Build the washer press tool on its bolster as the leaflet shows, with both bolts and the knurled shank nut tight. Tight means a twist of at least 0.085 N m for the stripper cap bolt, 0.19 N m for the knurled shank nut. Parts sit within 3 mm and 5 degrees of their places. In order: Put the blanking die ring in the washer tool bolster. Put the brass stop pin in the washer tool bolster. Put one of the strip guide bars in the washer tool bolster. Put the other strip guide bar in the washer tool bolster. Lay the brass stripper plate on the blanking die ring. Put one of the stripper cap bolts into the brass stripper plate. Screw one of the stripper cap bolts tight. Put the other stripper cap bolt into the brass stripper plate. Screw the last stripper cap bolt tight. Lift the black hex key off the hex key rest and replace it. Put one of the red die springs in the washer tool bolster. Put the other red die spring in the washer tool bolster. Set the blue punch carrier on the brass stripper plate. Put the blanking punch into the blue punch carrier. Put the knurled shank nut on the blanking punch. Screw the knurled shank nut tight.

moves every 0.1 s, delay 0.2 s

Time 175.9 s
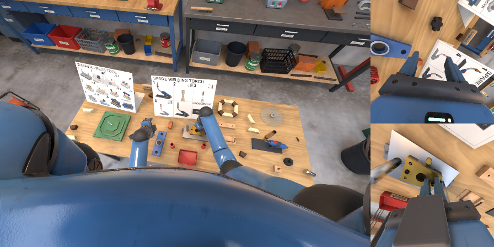C564 R526717343500600500580500560014e546645267 L445698346499577564481437575065e447646229

R499499496500442500500
R499499496500442500500
R500500496500442500500
R501500497500442500500
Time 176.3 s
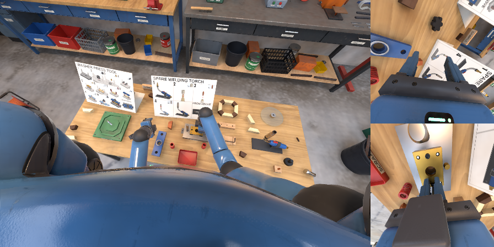C564 R525717342500600500503500600014e546646266 L445698346499577564481437575065e447646229

R503500498500442500500
R503500498500442500500
R503500498500442500500
R504499499501446500500
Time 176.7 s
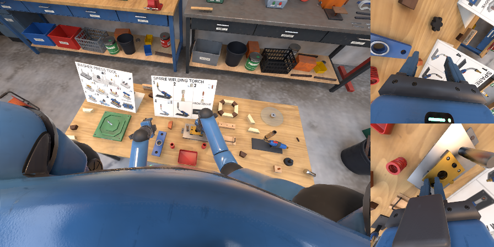C564 R526717340500600500424500565014e546646264 L445698346499577564481437575065e447646229

R503499500501467500500
R501500500500489500500
hold
hold
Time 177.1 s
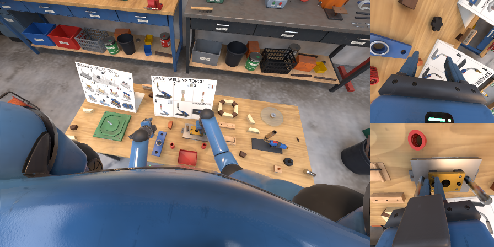C564 R527717340500600500400500497014e547647263 L445698346499577564481437575065e447646229

R500500500500501500486
hold
R500500500500501500500
R499499500500505500500
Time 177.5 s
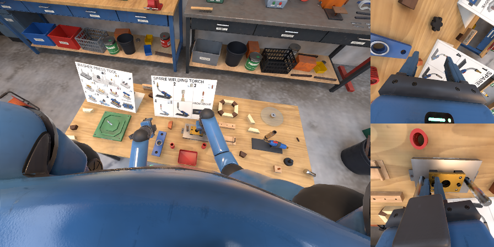C564 R527717340500600500400500497014e547647263 L445698346499577564481437575065e447646229

R498499500500525500500
R497499501500545500500
R497499501500555500500
R497499502500557500500
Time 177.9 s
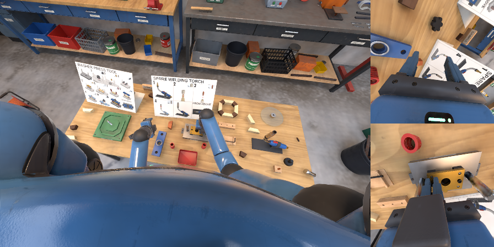C564 R526717340500600500403500524009e547647263 L445698346499577564481437575065e447646229

R498499503500558500500
R498499503500558500500
R499499504500558500500
R500499504500558500500
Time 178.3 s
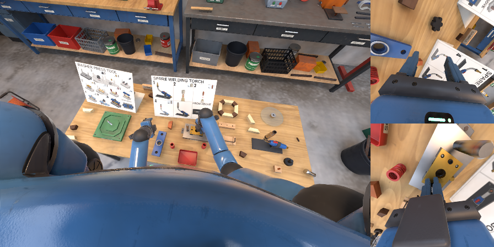C564 R525717341500600500466500594009e546646265 L445698346499577564481437575065e447646229

R501499504500558500500
R502499503500558500500
R502499503500558500500
R503499503500558500500
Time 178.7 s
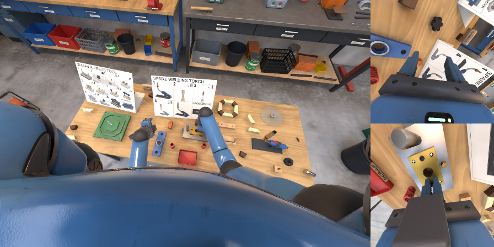C564 R525717343500600500543500590009e546646266 L445698346499577564481437575065e447646229

R503499502500558500500
R504499501500558500500
R504499500500558500500
R504499500500554500500
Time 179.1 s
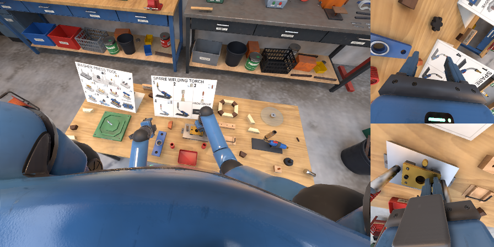C564 R526717344500600500599500512009e546645267 L445698346499577564481437575065e447646229

R502499500500533500500
R501499500500511500500
hold
hold
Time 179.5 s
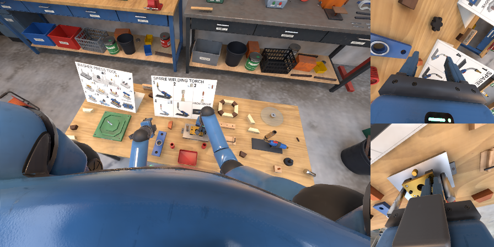C564 R527717344500600500592500461009e546645267 L445698346499577564481437575065e447646229

R500499500500499500515
R500499500500499500505
hold
R500499500500495500500
R501500499500475500500
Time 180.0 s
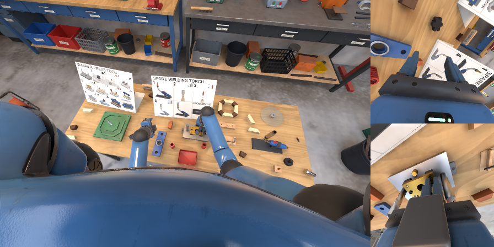C564 R527717344500600500592500462011e546645267 L445698346499577564481437575065e447646229

R498500499500454500500
R496500499500445500500
R496500499500443500500
R497500499500442500500
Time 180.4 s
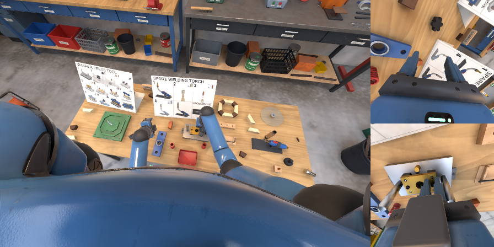C564 R526717344500600500600500509013e546645267 L445698346499577564481437575065e447646229

R497500498500442500500
R498500497500442500500
R499500496500442500500
R499500496500442500500
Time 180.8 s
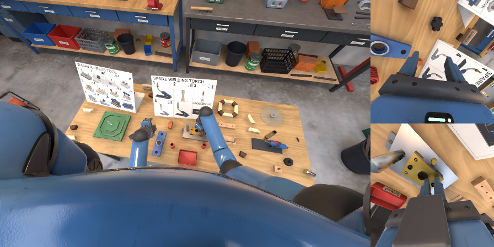C564 R525717343500600500565500576014e546645267 L445698346499577564481437575065e447646229

R500499496500442500500
R501499496501442500500
R501500497501442500500
R502500497500442500500
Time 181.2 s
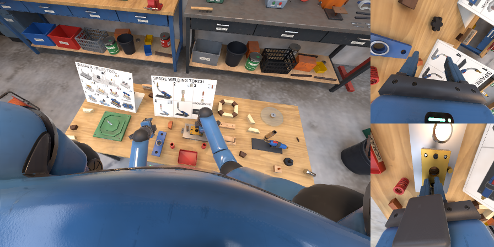C564 R525717341500600500470500595014e546646265 L445698346499577564481437575065e447646229

R503500498500442500500
R504500499500442500500
R504500499500446500500
R502500499500467500500
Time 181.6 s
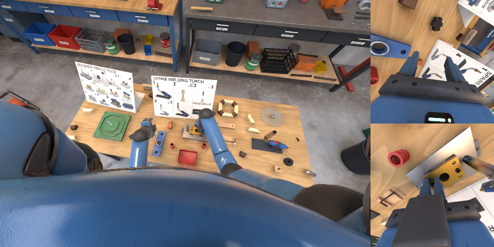C564 R526717340500600500411500546014e546646264 L445698346499577564481437575065e447646229

R500499500500489500500
R500499500
hold
R500500500500501500487
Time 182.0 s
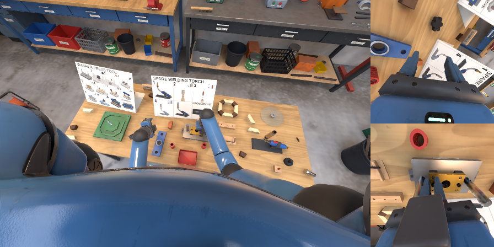C564 R527717340500600500400500496014e547646264 L445698346499577564481437575065e447646229

hold
R500500500
R500500500500501500500
R500500500500505500500
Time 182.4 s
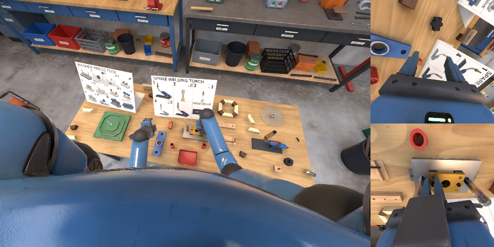C564 R527717340500600500400500497009e547646264 L445698346499577564481437575065e447646229

R499500500500525500500
R497500500500546500500
R497500501500555500500
R497500502500557500500
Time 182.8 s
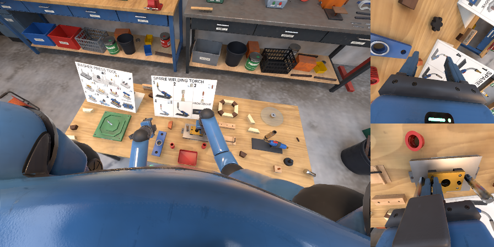C564 R526717340500600500403500524008e547646264 L445698346499577564481437575065e447646229

R498500503500557500500
R498500503500558500500
R499500503500558500500
R500500504500558500500
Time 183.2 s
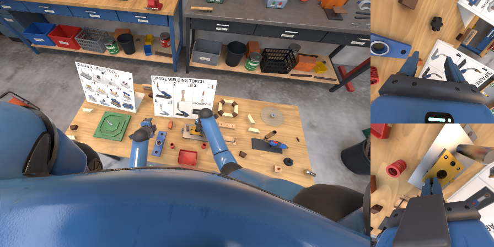C564 R525717341500600500446500584008e546646265 L445698346499577564481437575065e447646229

R501500504500558500500
R502500503500558500500
R502500503500558500500
R503500503500558500500
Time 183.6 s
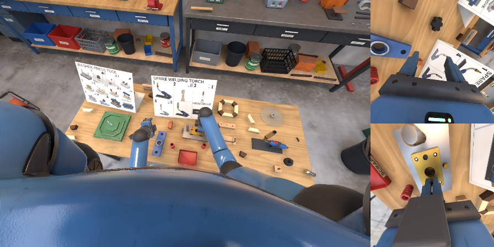C564 R525717342500600500533500594008e546646266 L445698346499577564481437575065e447646229

R503500502500558500500
R504500501500558500500
R504500500500558500500
R504500500500554500500
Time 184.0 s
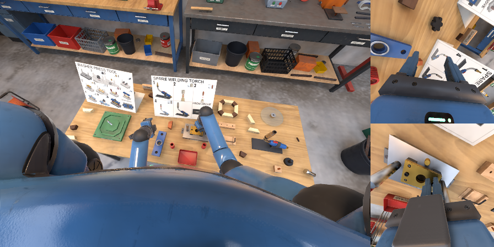C564 R526717344500600500597500523008e546645267 L445698346499577564481437575065e447646229

R502500500500533500500
R501500500501511500500
hold
hold
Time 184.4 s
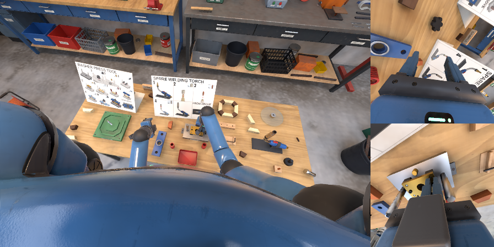C564 R528717344500600500592500461008e546645267 L445698346499577564481437575065e447646229

R500500500500499500514
R500500500500499500506
R500500500500499500500
R500500500500495500500
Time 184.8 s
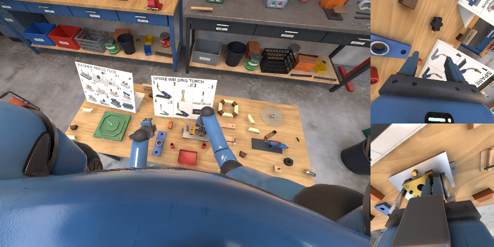C564 R528717344500600500592500461008e546646267 L445698346499577564481437575065e447646229

R499501500500475500500
R497500501500454500500
R496500500500445499500
R496500499500443499500
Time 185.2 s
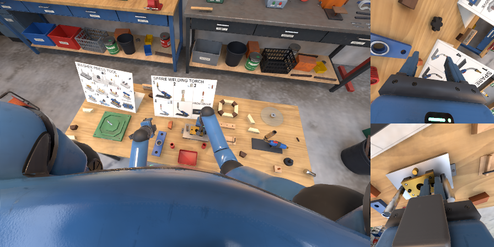C564 R527717344500600500598500478014e546645267 L445698346499577564481437575065e447646229

R497499498500442500500
R498499498500442500500
R498500497500442500500
R498500496500442500500
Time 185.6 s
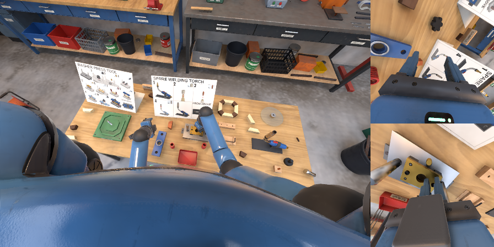C564 R526717343500600500580500560014e546645267 L445698346499577564481437575065e447646229

R499500496500442500500
R500500496500442500500
R501499497500442500500
R502499497500442500500
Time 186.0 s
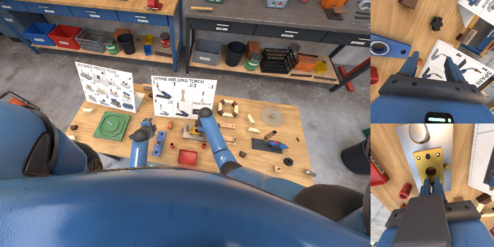C564 R525717342500600500503500600014e546646266 L445698346499577564481437575065e447646229

R502500497500442500500
R503500497500442500500
R503500498501442500500
R504500500501446500500
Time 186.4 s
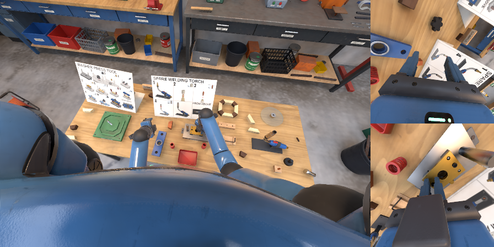C564 R526717340500600500417500556014e546646264 L445698346499577564481437575065e447646229

R503500500500467500500
R501500500500489500500
hold
hold
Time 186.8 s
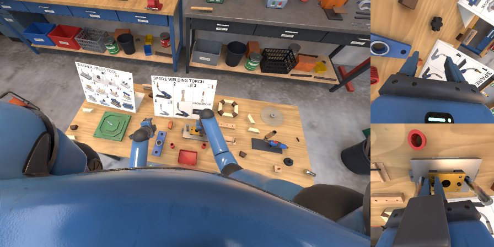C564 R527717340500600500400500496014e547647263 L445698346499577564481437575065e447646229

R500499500500501500486
hold
R500500500500501500500
R500500500500505500500
